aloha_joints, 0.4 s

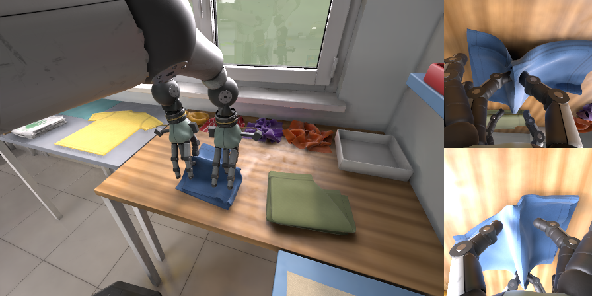R joints 98 -10 -123 55 -68 22 -64, 624 27 70, 5 -6 -100, -75 -66 0, 45, tips 0 -32 145, 23 102 130, 0 31 146, -23 101 130. L joints 95 37 -108 106 -62 -5 18, 539 127 67, 15 -17 -97, 76 65 0, 3, tips 0 8 144, 23 -78 145, 0 -12 146, -23 -78 145. Torso joints 679. Base. Camera 358 -384 482, 40 71 -58, 85 -52 -5
[1.654, 0.646, -1.888, 1.849, -1.078, -0.088, 0.319, 0.02, 0.000, 0.008, 0.144, 0.023, -0.078, 0.145, 0.000, -0.012, 0.146, -0.023, -0.078, 0.145, 1.717, -0.168, -2.144, 0.958, -1.178, 0.377, -1.117, 0.36, 0.000, -0.032, 0.145, 0.023, 0.102, 0.130, 0.000, 0.031, 0.146, -0.023, 0.101, 0.130, 0.679, 0.000, 0.000, 0.000]

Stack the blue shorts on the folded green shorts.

[1.645, 0.646, -1.891, 1.846, -1.071, -0.096, 0.315, 0.00, 0.000, -0.020, 0.126, 0.023, -0.078, 0.145, 0.000, 0.030, 0.116, -0.023, -0.078, 0.145, 1.706, -0.172, -2.148, 0.951, -1.172, 0.373, -1.117, 0.35, 0.000, -0.032, 0.145, 0.023, 0.103, 0.129, 0.000, 0.030, 0.147, -0.023, 0.102, 0.129, 0.679, 0.000, 0.000, 0.000]
